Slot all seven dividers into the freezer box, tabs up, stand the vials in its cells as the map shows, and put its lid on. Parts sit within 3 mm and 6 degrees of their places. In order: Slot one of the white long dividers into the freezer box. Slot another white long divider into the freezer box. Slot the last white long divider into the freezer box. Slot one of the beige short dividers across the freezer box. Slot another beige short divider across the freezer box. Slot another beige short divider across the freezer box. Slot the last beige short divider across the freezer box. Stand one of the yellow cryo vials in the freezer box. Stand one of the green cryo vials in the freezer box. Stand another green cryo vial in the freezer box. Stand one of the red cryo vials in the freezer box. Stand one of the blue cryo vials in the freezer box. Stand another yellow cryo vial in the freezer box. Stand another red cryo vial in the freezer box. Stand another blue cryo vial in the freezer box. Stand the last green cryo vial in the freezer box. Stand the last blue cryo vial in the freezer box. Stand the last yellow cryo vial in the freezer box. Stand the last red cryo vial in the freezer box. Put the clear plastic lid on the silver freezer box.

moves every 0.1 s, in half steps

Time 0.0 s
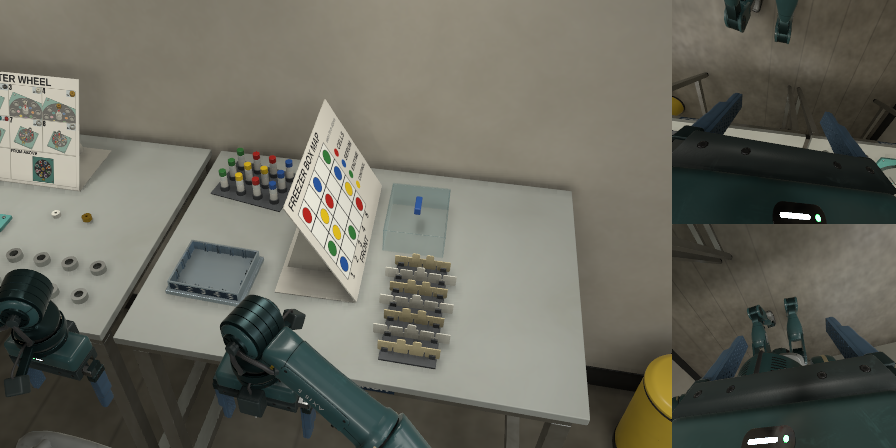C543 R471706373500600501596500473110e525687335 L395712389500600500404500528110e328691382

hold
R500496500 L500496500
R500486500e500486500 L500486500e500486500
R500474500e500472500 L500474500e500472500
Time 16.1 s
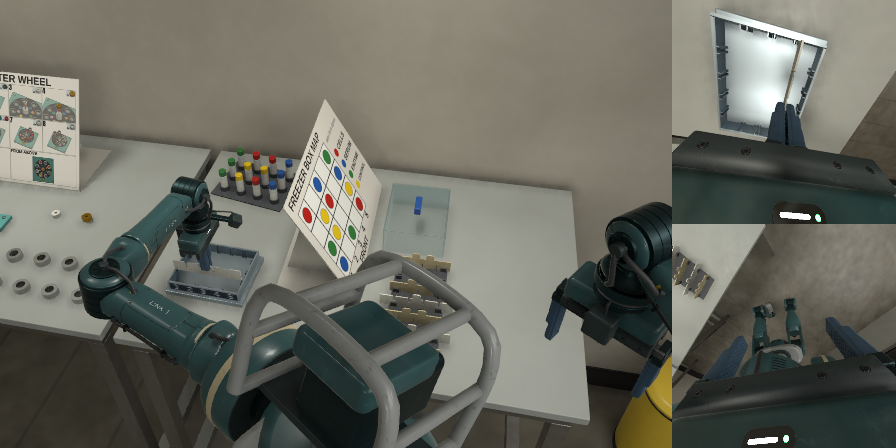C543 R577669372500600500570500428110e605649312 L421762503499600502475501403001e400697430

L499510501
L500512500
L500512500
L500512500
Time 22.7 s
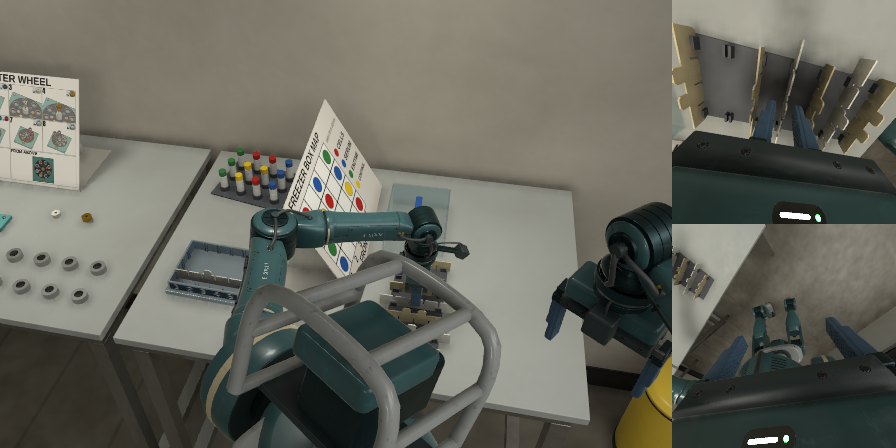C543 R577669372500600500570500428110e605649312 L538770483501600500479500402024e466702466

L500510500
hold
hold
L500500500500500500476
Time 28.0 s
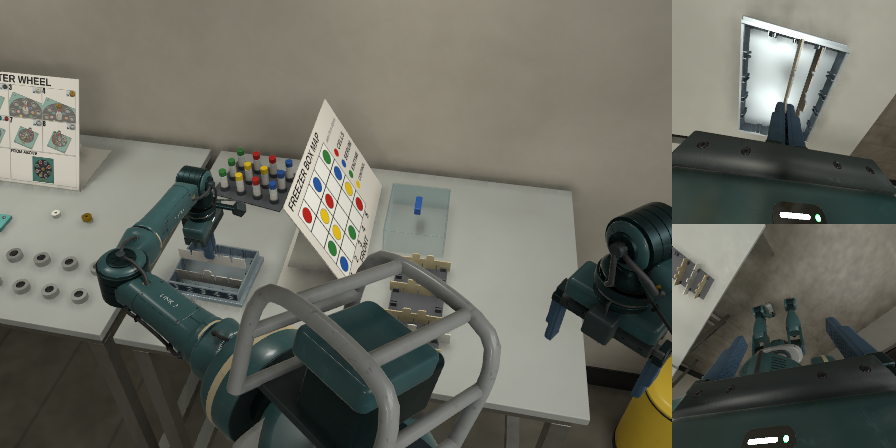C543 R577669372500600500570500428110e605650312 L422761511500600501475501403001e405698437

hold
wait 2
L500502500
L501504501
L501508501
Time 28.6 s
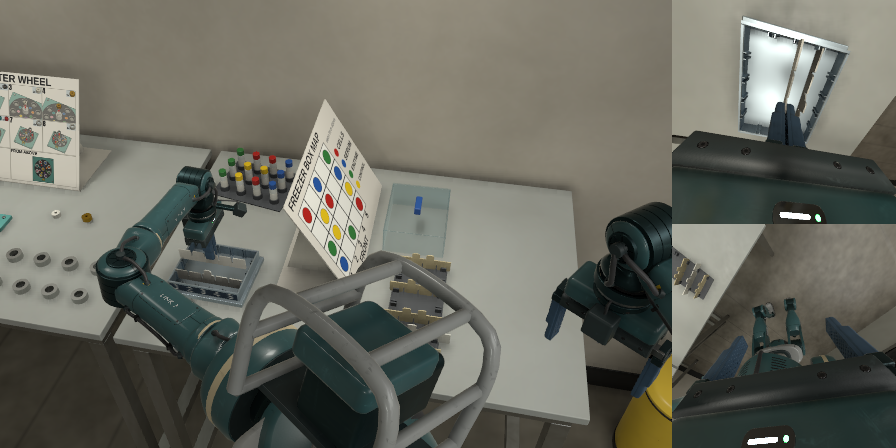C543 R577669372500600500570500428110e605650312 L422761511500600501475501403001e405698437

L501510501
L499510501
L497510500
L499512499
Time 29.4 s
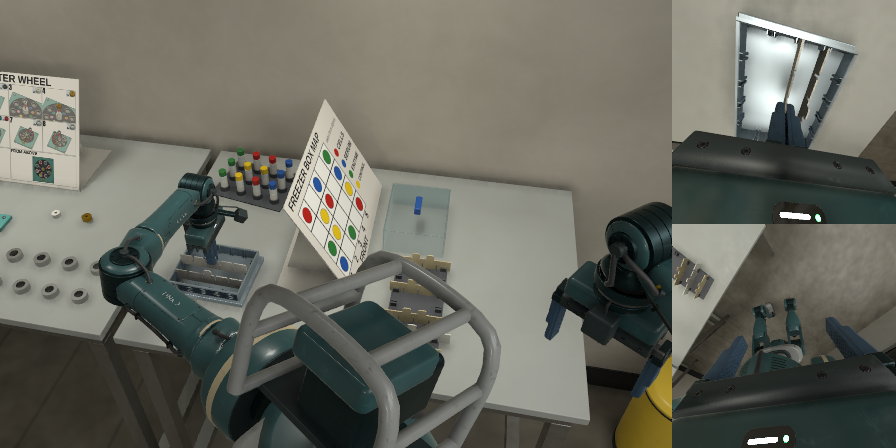C543 R577669372500600500570500428110e605650312 L422766511500600501475501403001e406698438

L500512500
L500512500
L500510500
L500510500
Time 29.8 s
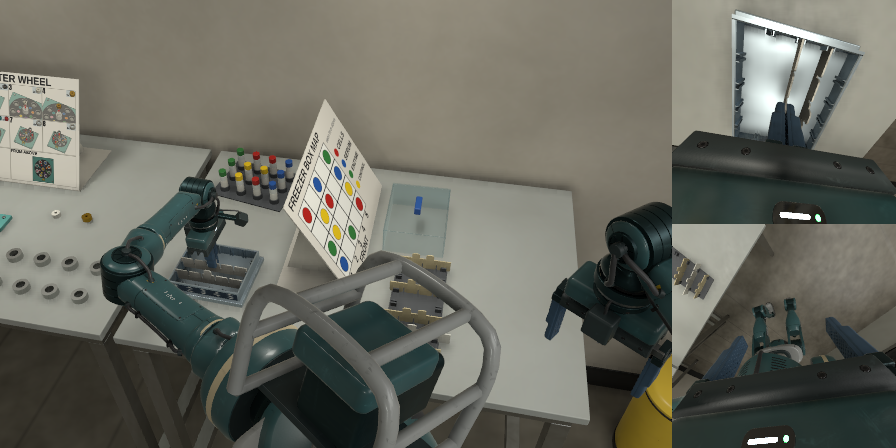C543 R577669372500600500570500428110e605650312 L422769511500600501475501403001e406698438

L500510500
L500508500
hold
hold
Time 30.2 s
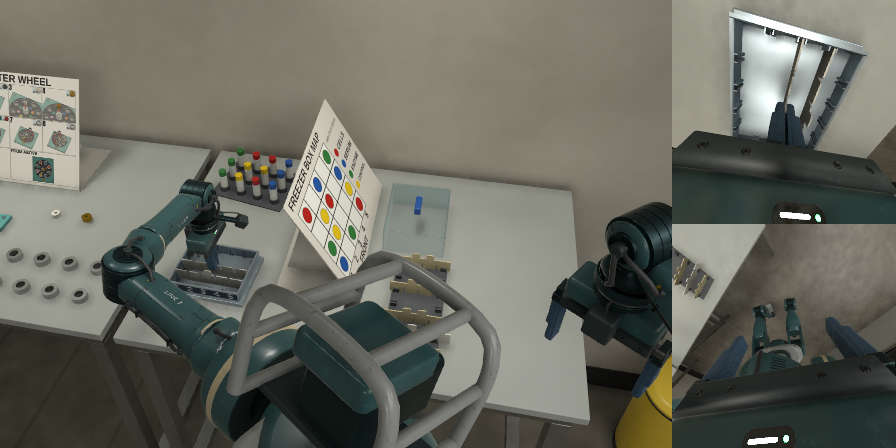C543 R577669372500600500570500428110e605650312 L422770511500600501475501403001e406698439

L500502500500500500514
L500502500500500500511
hold
hold
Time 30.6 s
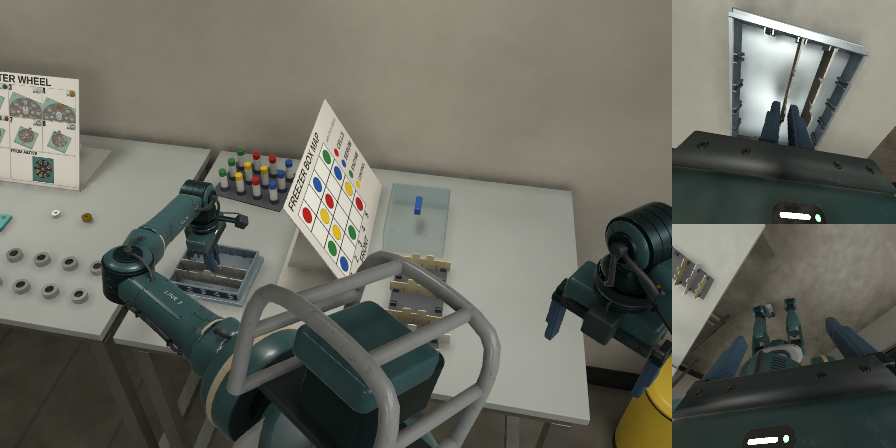C543 R577669372500600500570500428110e605650312 L422770511500600501475501403012e406698439

L501490501
L500470500
L498454493
L491448481500500500505
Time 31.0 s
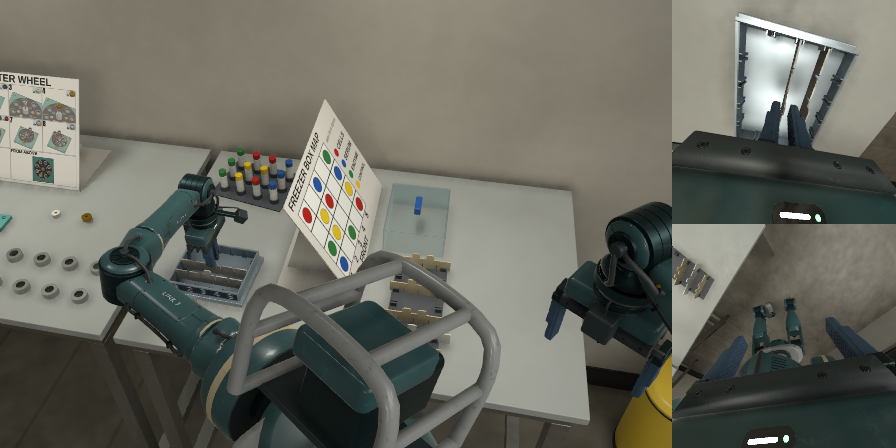C543 R577669372500600500570500428110e605650312 L422765511500600501475501403012e405698437

L482458458500500500506e469502457
L468478429e452504434
L470496409500500500504e449502417
L487502400e453500412
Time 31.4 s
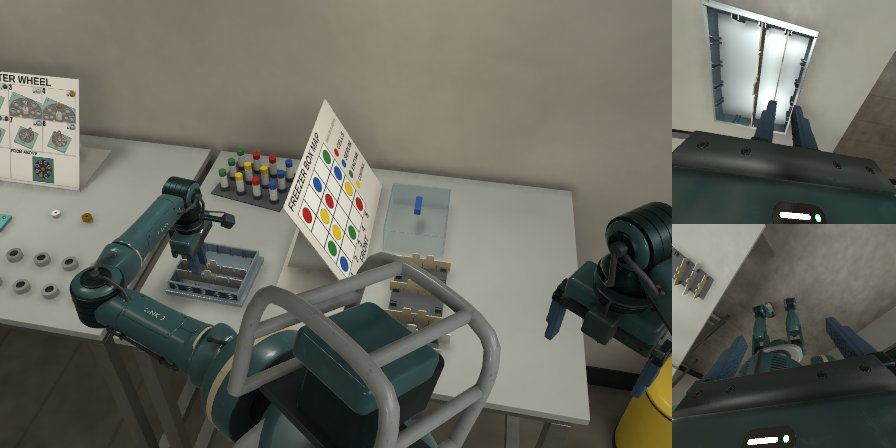C543 R577669372500600500570500429110e605650312 L417759497500600502475502403022e396698424

L518504402497500500500e465498423
L551506410497498500500e477498446
L575506425e490502466
L587504439e497502489
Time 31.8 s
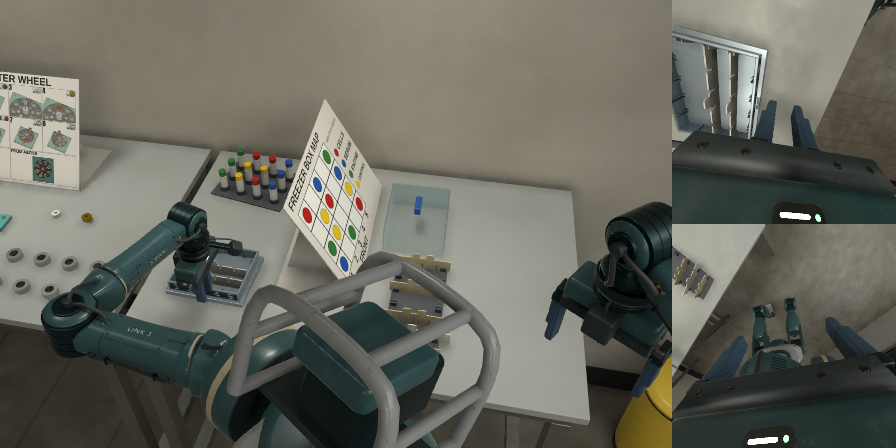C543 R577669372500600500570500429110e605650312 L426760478499600502476502403022e391698411

L582502453499500499505e502500504
L568502468
L564504475499500499497
L574502473
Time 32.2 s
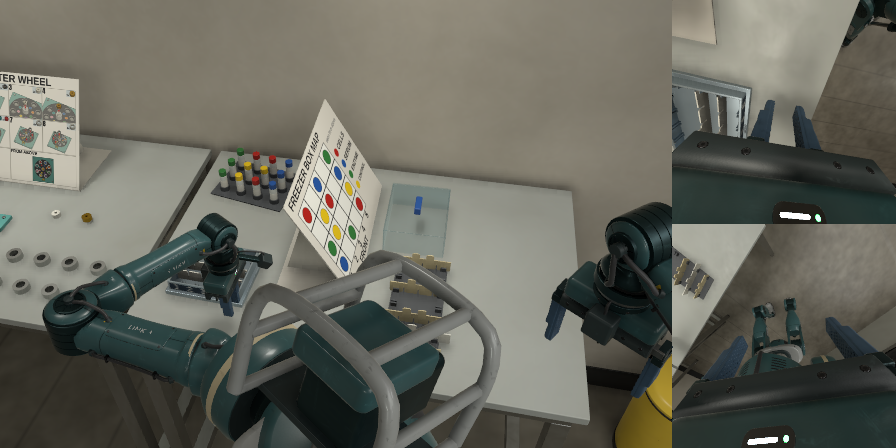C543 R577669372500600500570500428110e605649312 L441760471500600501476501403026e392698413

L589502469e518504542
L601502471499498499500e526506560
L608502475e538506574
L612502479
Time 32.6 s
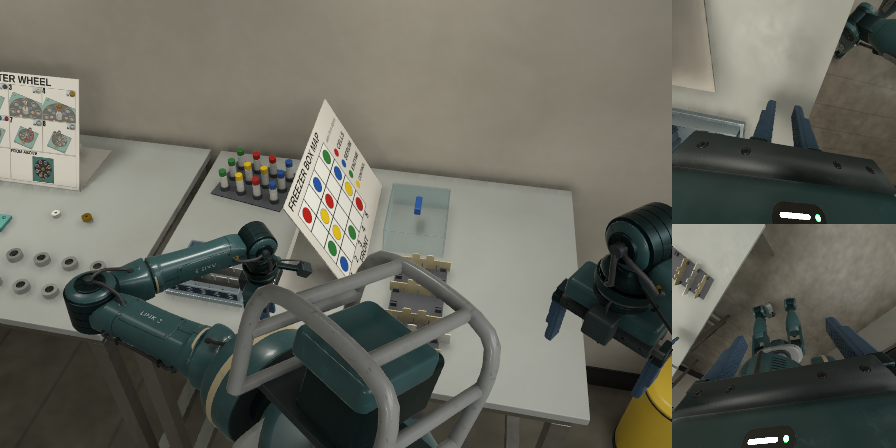C543 R577669372500600500570500428110e605650312 L462761464501600500477501403024e397699425

L614502483500500500500
L616502487
L614502492
L615502497
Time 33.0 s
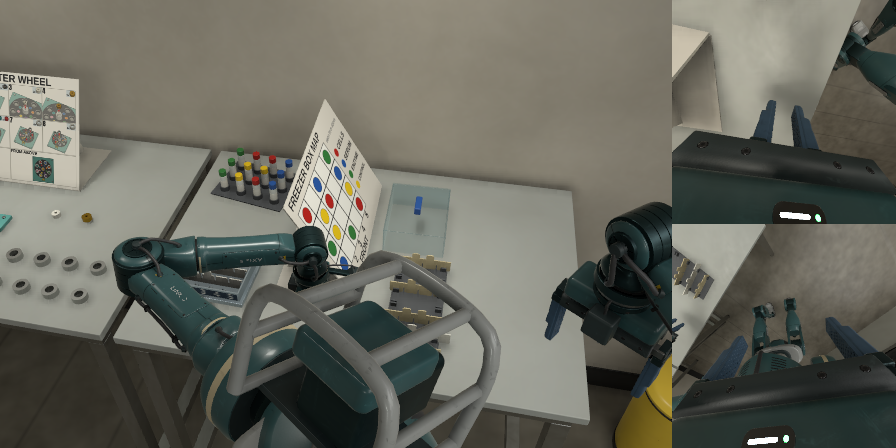C543 R577669372500600500570500428110e605649312 L486761461500600500477500403024e413698445

L615502503501498499500
L616502504
L615502506
L612502506e611496546
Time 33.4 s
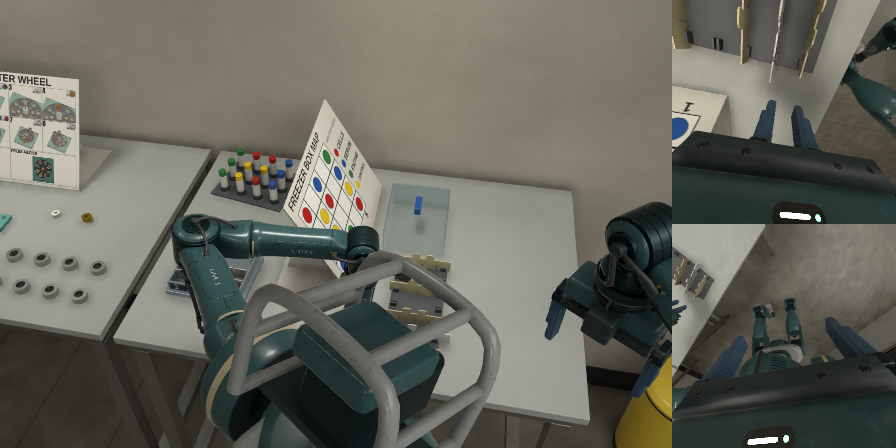C543 R577669372500600500570500428110e605649312 L510762462500600500478500402024e435699460

L609500506
L594500505
L575500504
L550500502
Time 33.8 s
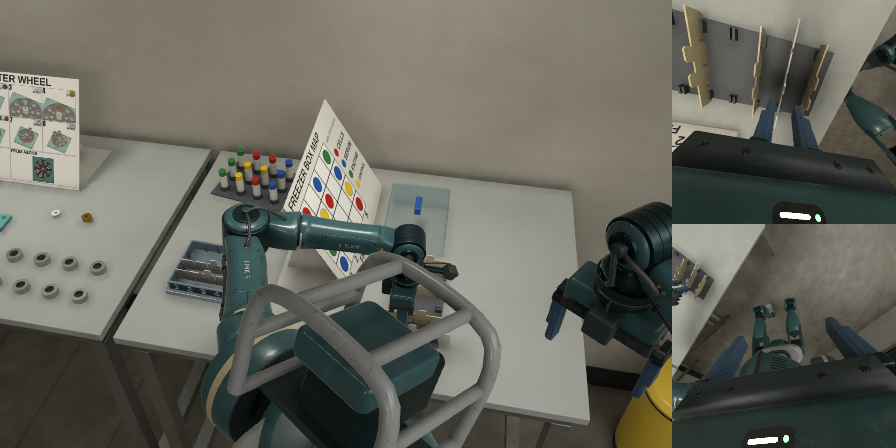C543 R577669372500600500570500428110e605650312 L530762463500600500478500402024e455699465

L527500500
hold
L501500501
hold
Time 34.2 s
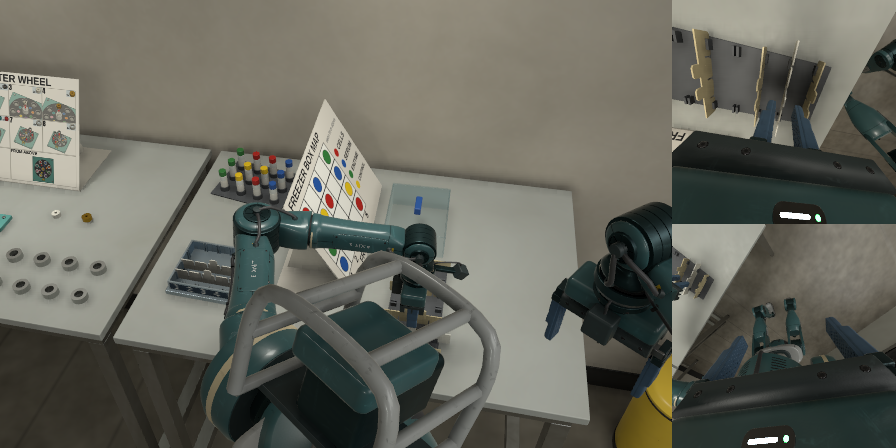C543 R577669372500600500570500429110e605650312 L534762463501600500478500402024e459699465

L500500500500498500500
hold
hold
L500514500
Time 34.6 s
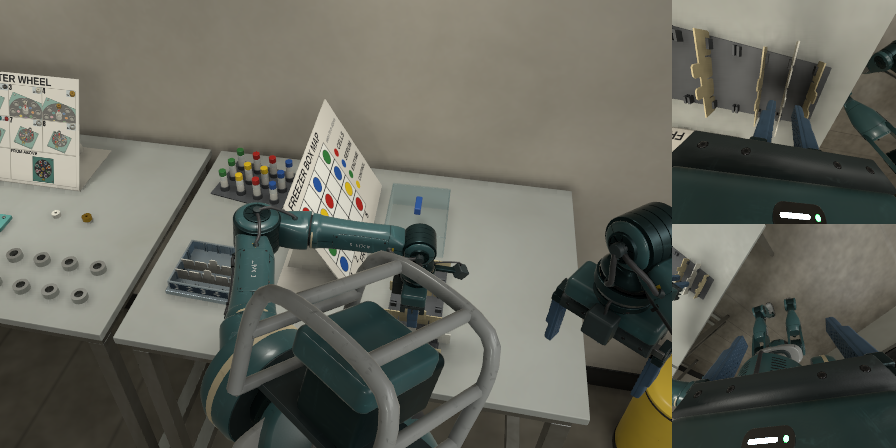C543 R577669372500600500570500428110e605650312 L534762463501600500479500402024e459699465

L500528500
L500536500499498499500
L500538500
L500530500500500500500
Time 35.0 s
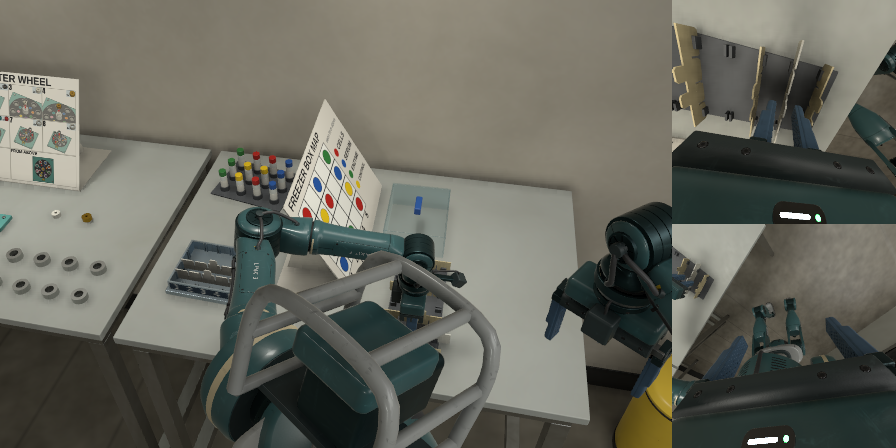C543 R577669372500600500570500428110e605650312 L534770463501600499480500402024e459701465

L500520500
hold
L500504500
L500502500500500500477
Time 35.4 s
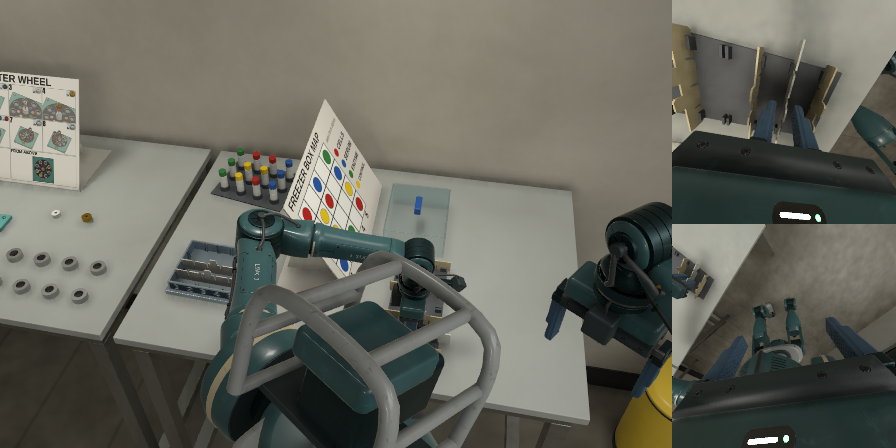C543 R577669372500600500570500428110e605650312 L534772463501600500479500402024e459703465

hold
hold
hold
hold
hold
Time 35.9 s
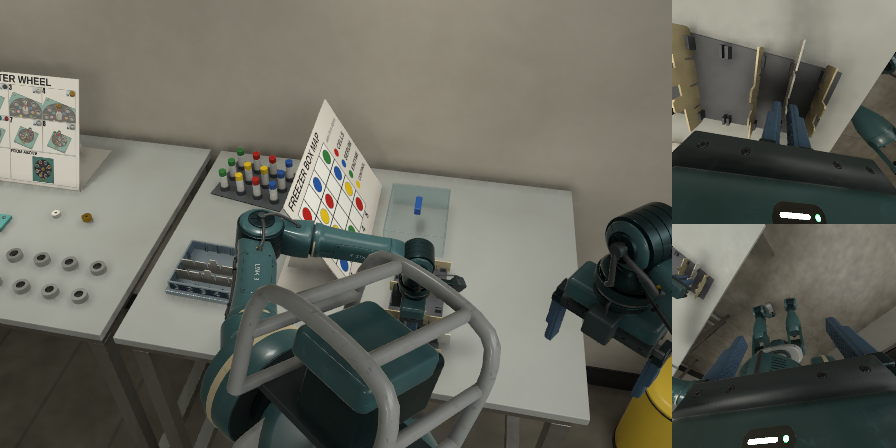C543 R577669372500600500570500428110e605650312 L534772463501600500479500402006e459703465

hold
hold
L500496500
L500478500
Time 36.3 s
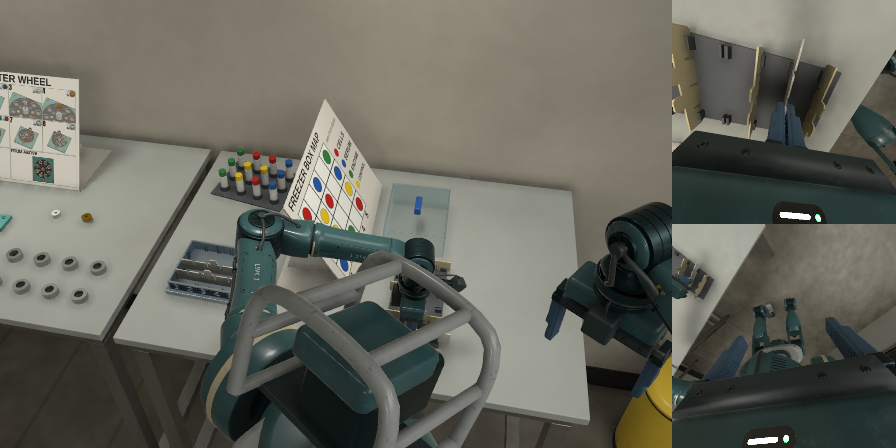C543 R577669372500600500570500428110e605650312 L534771462501600500479500402001e459703465

L497458500
L484446499
L463446498
L431462498
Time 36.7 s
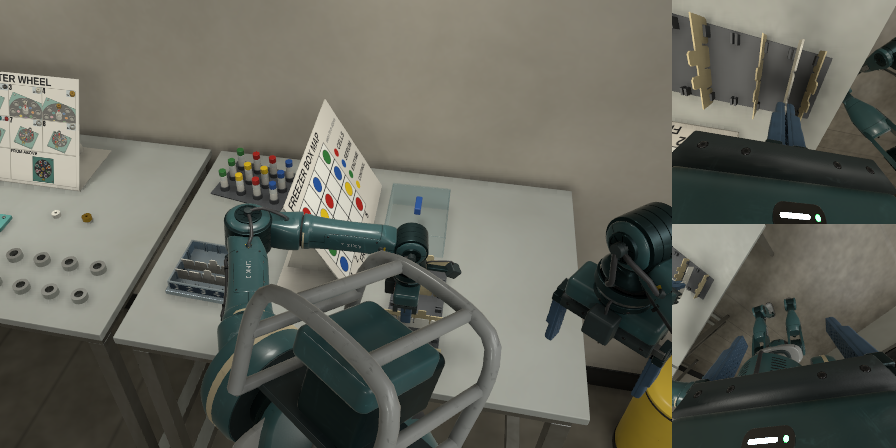C543 R577669372500600500570500428110e605650312 L529760462501600500479500402001e455699465

L404482498
L391494497
L388498497
L385500497499502501500
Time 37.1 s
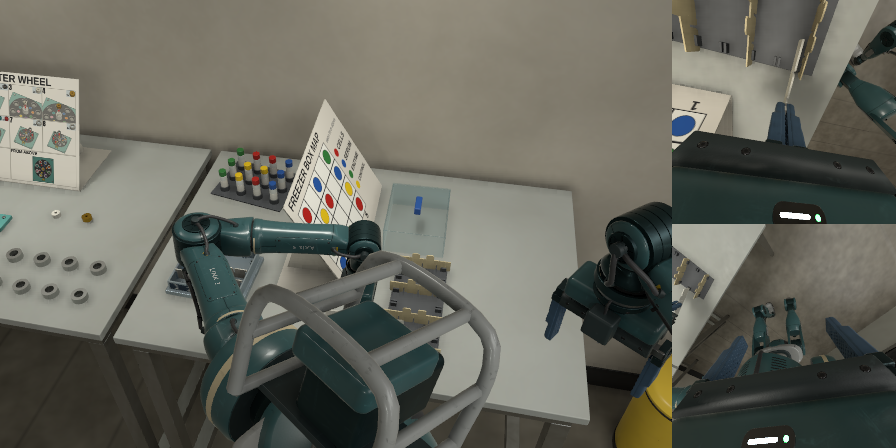C543 R577669372500600500570500428110e605650312 L506759462501600500479501402001e433698459

L385500497
L385498497
L387498498
L388498500
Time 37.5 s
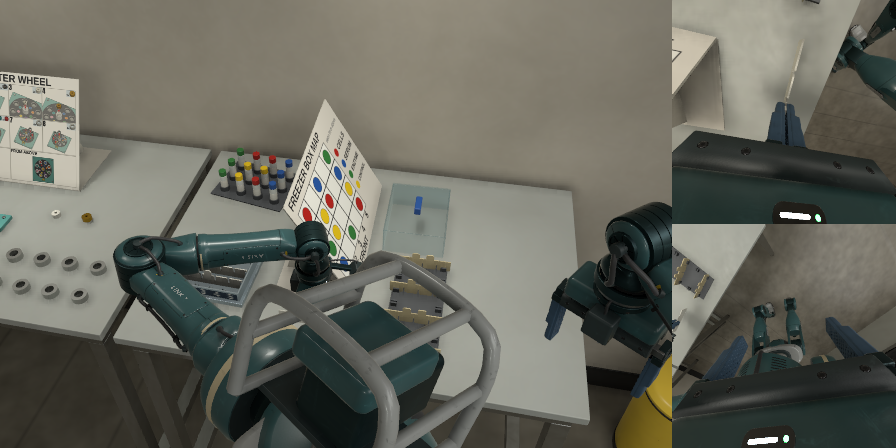C543 R577669372500600500570500428110e605650312 L482758462501600500478500402001e411698444

Re501500499 L385498503499502501500e420506407
L386498505
L387498507
L389498511
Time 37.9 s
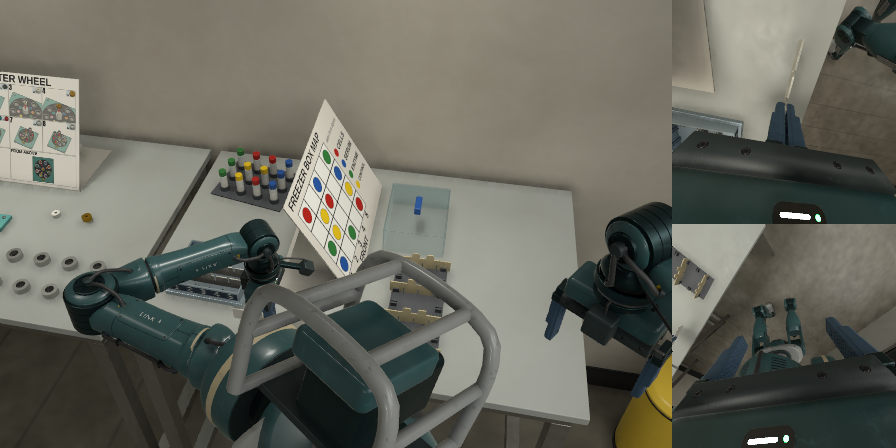C543 R577669372500600500570500428110e605650312 L457758463501600500478500403001e396699423

L389498517e465504418
L395498522e475508433
L408498526500502500500
L429498527
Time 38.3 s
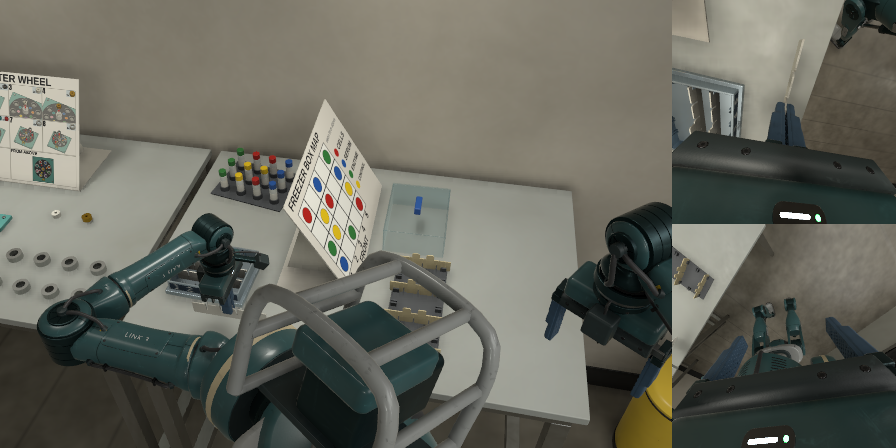C543 R577669372500600500570500428110e605650312 L436757468501600500477500403001e390699409

L444498527
L445498542
L438498560e505502518
L446498581e514504546
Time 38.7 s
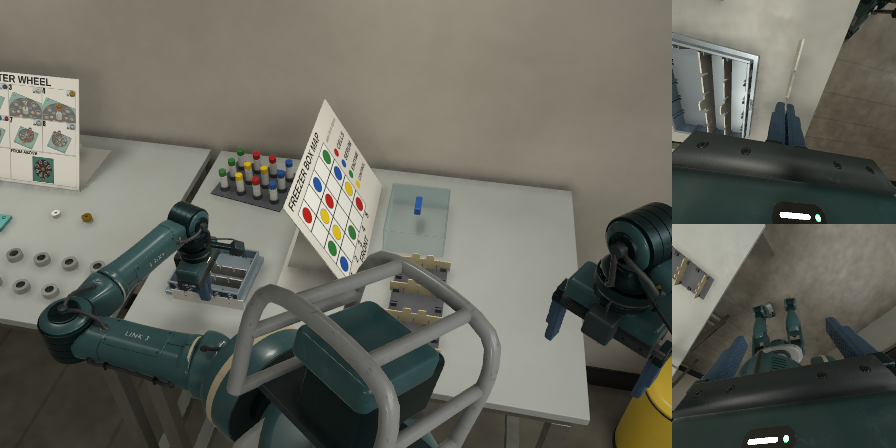C543 R577669372500600500570500428110e605650312 L424757478501600500477500403001e391699409

L462496599501502501500e525502570
L485496609e536500585
L504496613
L515496613
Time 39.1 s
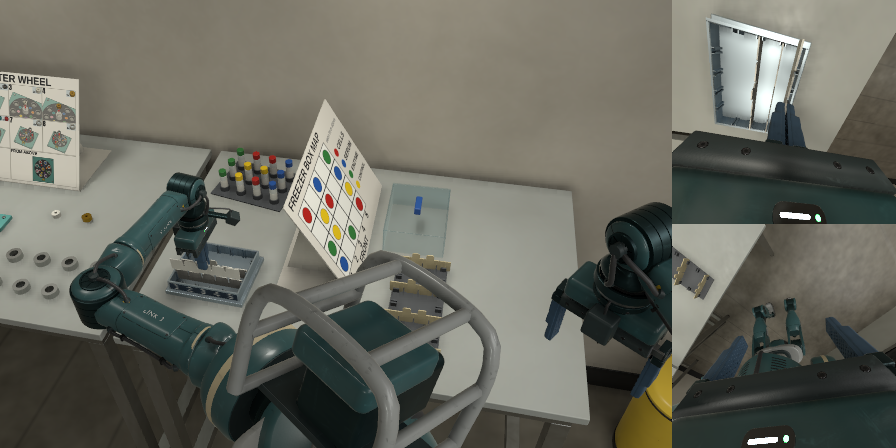C543 R577669372500600500570500428110e605650312 L421756501500600500476500403001e398699426

L519498608
L520508590501502501500
L515518566
L508522538
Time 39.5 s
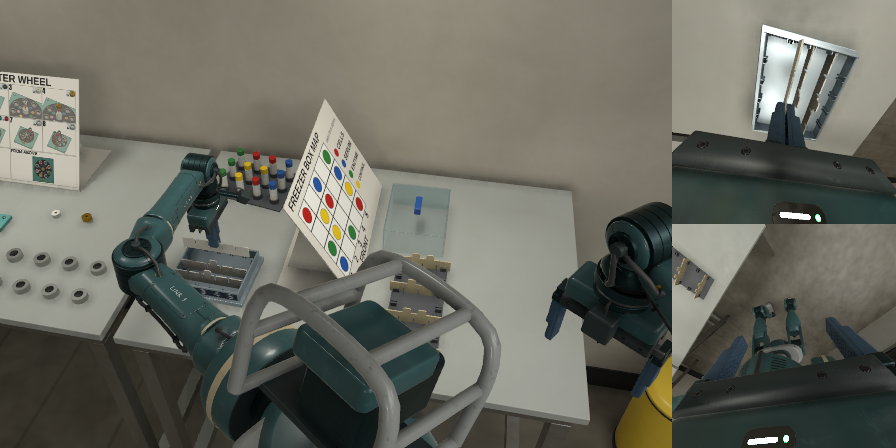C543 R577669372500600500570500428110e605650312 L424758518500600500475500403001e410698443

L505522515
L502514504
L500506500
hold
hold
